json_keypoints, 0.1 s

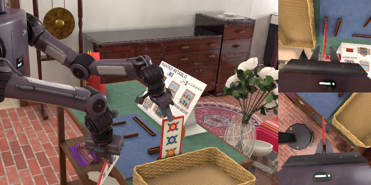R 482 -225 180, 11 41 -91, 97 -26 1, 7. L 693 39 227, 37 20 -91, -48 88 0, 32. Base. Camera 572 -1218 825, 0 93 -37, 100 2 4
{"right": {"points": [468.3, -273.8, 289.1, 468.7, -221.3, 180.3, 495.0, -228.3, 180.5]}, "left": {"points": [649.0, 14.8, 335.8, 680.7, 61.8, 226.9, 705.7, 16.3, 226.9]}, "base": [0.0, 0.0, 0.000]}

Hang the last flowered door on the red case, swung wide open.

{"right": {"points": [468.6, -273.7, 289.1, 472.5, -222.2, 180.4, 491.8, -227.3, 180.5]}, "left": {"points": [658.8, 20.1, 311.7, 690.6, 66.8, 202.7, 715.6, 21.3, 202.8]}, "base": [0.1, 0.2, 0.000]}
